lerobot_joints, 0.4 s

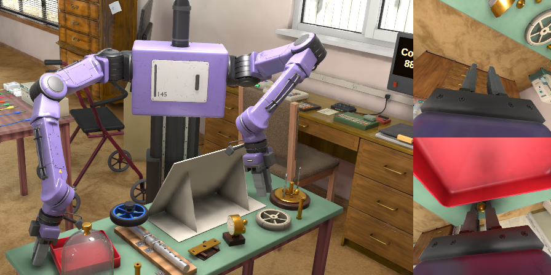R joints 88 39 41 69 72 53 -87, 561 -414 16, 12 -29 -95, 92 38 0, 19. L joints 125 35 38 107 73 71 -88, 528 245 231, 20 23 -95, -76 64 0, 26. Torso joints 830. Base. Camera 1817 -85 884, -93 11 -35, 9 99 6
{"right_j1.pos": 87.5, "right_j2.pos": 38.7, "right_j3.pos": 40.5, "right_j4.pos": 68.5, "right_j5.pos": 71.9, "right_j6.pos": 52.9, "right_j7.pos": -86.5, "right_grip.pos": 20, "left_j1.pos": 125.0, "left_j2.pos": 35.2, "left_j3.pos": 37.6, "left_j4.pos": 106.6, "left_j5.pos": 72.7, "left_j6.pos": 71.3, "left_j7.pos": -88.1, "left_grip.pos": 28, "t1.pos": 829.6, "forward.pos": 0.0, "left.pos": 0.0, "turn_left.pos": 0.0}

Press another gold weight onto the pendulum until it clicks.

{"right_j1.pos": 93.1, "right_j2.pos": 41.1, "right_j3.pos": 39.1, "right_j4.pos": 73.9, "right_j5.pos": 70.8, "right_j6.pos": 55.8, "right_j7.pos": -86.9, "right_grip.pos": 0, "left_j1.pos": 125.1, "left_j2.pos": 35.3, "left_j3.pos": 37.5, "left_j4.pos": 106.7, "left_j5.pos": 72.6, "left_j6.pos": 71.3, "left_j7.pos": -88.0, "left_grip.pos": 28, "t1.pos": 829.7, "forward.pos": 0.1, "left.pos": 0.0, "turn_left.pos": 0.0}
